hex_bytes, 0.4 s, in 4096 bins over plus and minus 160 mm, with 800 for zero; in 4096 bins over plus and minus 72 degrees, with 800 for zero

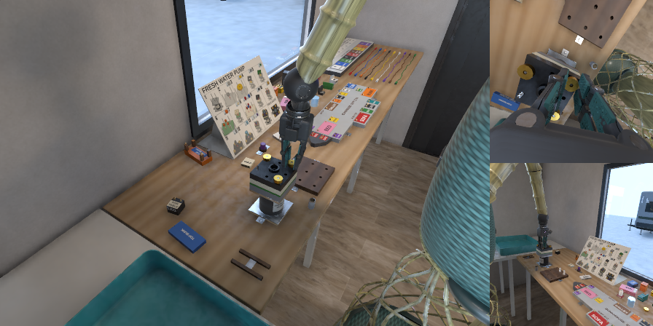R 137 549 704, 0 100 0, 91 0 -40, 21. Base. Camera 744, 0 63 78, 100 0 0

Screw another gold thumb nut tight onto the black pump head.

80A7FB8008008007EBB7F800800800
